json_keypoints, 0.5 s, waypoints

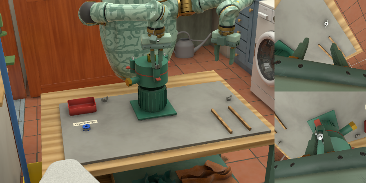R 569 -56 256, 0 0 -100, -16 -99 0, 16. L 507 262 211, 0 -1 -100, 80 59 0, 58. Base. Camera 1910 -436 836, -87 19 -45, 24 97 -4
{"right": {"points": [569.5, -56.1, 376.3, 571.8, -38.4, 256.3, 566.0, -73.7, 256.3]}, "left": {"points": [507.5, 263.1, 330.8, 538.6, 285.4, 210.6, 476.1, 239.1, 211.0]}, "base": [0.0, 0.0, 0.000]}

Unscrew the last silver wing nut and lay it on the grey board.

{"right": {"points": [570.8, -56.9, 376.9, 562.0, -51.6, 256.9, 579.1, -61.9, 256.8]}, "left": {"points": [495.2, 184.8, 412.9, 531.5, 171.8, 292.8, 457.7, 196.7, 293.0]}, "base": [0.1, 0.0, 0.000]}
